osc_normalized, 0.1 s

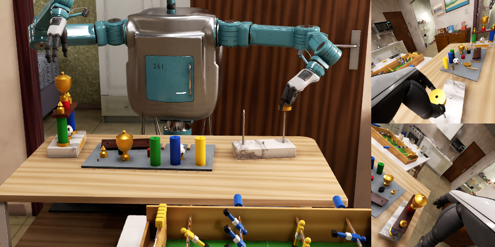R 462 -329 317, 0 0 -100, 100 0 0, 96, tips 15 -12 123, 21 106 124, 4 106 125. L 469 469 171, -17 -38 -91, -91 42 0, 24, tips 16 -19 124, 16 -70 125, 6 -45 63. Base. Camera 2275 473 617, -94 -18 -27, -19 98 -1

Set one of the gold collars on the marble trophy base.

[0.000, 0.000, 0.000, 0.000, 0.000, 0.000, -1.00, 0.000, 0.000, 0.000, 0.000, 0.000, 0.000, 0.000, 0.000, 0.000, -0.001, -0.001, -0.018, 0.000, 0.000, 0.000, 0.82, 0.000, 0.000, 0.000, 0.000, 0.000, 0.000, 0.000, 0.000, 0.000, 0.000, 0.000, 0.000]
